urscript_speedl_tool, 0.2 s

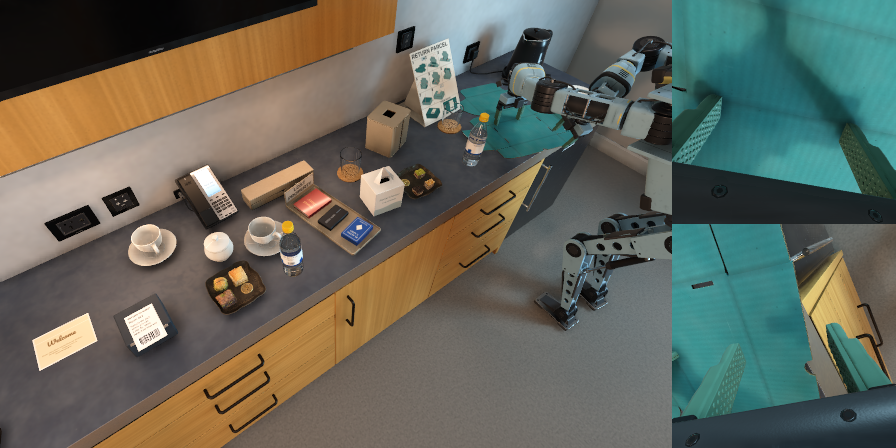R 895 1028 1323, -11 94 32, 32 34 -88, 70. L 738 1066 1489, 3 100 -8, 94 0 34, 101. Base. Camera 1082, 0 76 65, 100 0 0

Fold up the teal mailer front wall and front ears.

speedl(in_tool([0.000, 0.000, 0.000, 0.00, 0.00, 0.00]), a=5) # right
rq_move(94) # right
speedl(in_tool([-0.054, 0.112, 0.000, 0.00, 0.00, 0.00]), a=5) # left
rq_move(22) # left
set_base([0.000, 0.000, 0.00])
